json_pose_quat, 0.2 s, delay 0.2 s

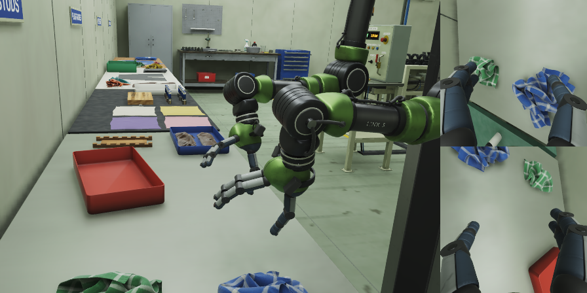R 500 -27 977, 47 53 -70, 83 0 56, 120, tips 0 -69 146, 12 68 146, -12 68 147. L 509 185 977, 51 -31 -81, -85 0 -53, 120, tips 0 69 145, 12 -68 147, -12 -68 147. Base. Camera 714 841 1316, -20 -94 -29, -98 20 4
{"right": {"position": [0.500, -0.027, 0.977], "rotation": [0.011, 0.592, 0.707, 0.387], "gripper": 0.120, "thumb": [0.000, -0.069, 0.146], "index": [0.012, 0.068, 0.146], "middle": [-0.012, 0.068, 0.147]}, "left": {"position": [0.509, 0.185, 0.977], "rotation": [0.087, -0.642, 0.701, -0.299], "gripper": 0.120, "thumb": [0.000, 0.069, 0.145], "index": [0.012, -0.068, 0.147], "middle": [-0.012, -0.068, 0.147]}, "base": [0.000, 0.000, 0.000]}

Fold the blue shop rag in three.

{"right": {"position": [0.499, -0.027, 0.977], "thumb": [0.000, -0.068, 0.145]}, "left": {"position": [0.508, 0.185, 0.977], "rotation": [0.088, -0.641, 0.701, -0.299]}, "base": [0.004, 0.069, 0.000]}
